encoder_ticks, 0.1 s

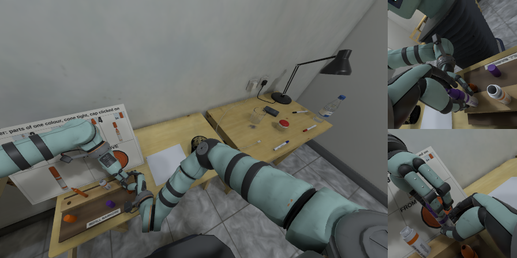R joints 84 5 -118 88 19 -106 -116, 468 141 68, 51 83 -24, 85 -52 0, 14, tips 13 24 104, 17 50 105, 3 51 105. L joints 78 54 -75 89 145 -91 -72, 465 146 109, 3 -2 -100, 78 62 1, 27, tips 13 -19 105, 18 -58 105, 3 -58 105. Torso joints 163. Base. Camera 198 -26 614, 62 -26 -74, -31 -95 8
3004,2103,709,3044,2260,839,725,14,13,24,104,17,50,105,3,51,105,2937,2663,1195,3065,3697,1009,1232,27,13,-19,105,18,-58,105,3,-58,105,163,0,0,2048

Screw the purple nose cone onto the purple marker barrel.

3003,2103,710,3044,2261,839,725,0,14,43,98,16,37,100,3,45,102,2879,2745,1230,3161,3593,1240,1379,25,13,-20,105,18,-58,105,3,-58,105,163,0,0,2048
